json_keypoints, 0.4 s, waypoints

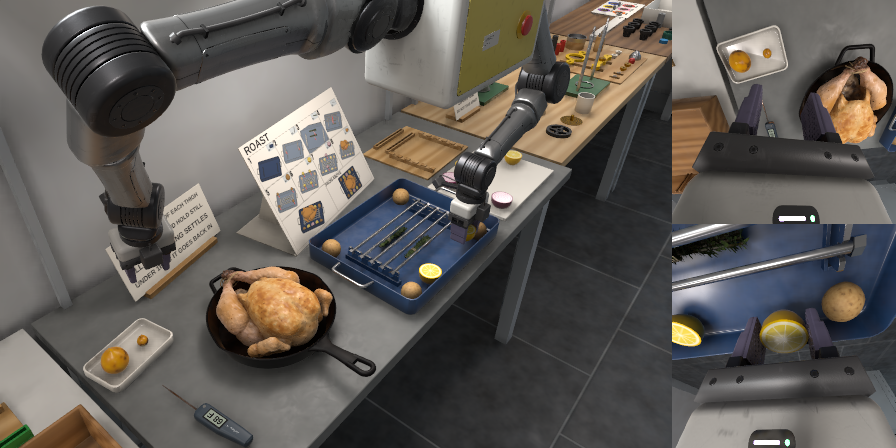R -9 -147 61, 0 0 -100, 2 -100 0, 50. L 266 534 230, 30 -6 -95, -22 -98 -1, 50. Base. Camera -490 858 875, 54 -60 -60, -74 -67 0
{"right": {"points": [-9.0, -146.7, 181.2, -9.5, -112.2, 61.0, -8.0, -182.3, 61.3]}, "left": {"points": [229.7, 541.1, 344.0, 258.6, 499.5, 229.7, 273.9, 567.7, 230.1]}, "base": [0.0, 0.0, 0.000]}

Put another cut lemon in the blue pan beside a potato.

{"right": {"points": [-9.2, -147.0, 146.1, -9.5, -112.7, 26.1, -8.2, -181.4, 26.1]}, "left": {"points": [229.9, 540.1, 343.6, 258.7, 498.6, 229.3, 274.0, 566.7, 229.7]}}
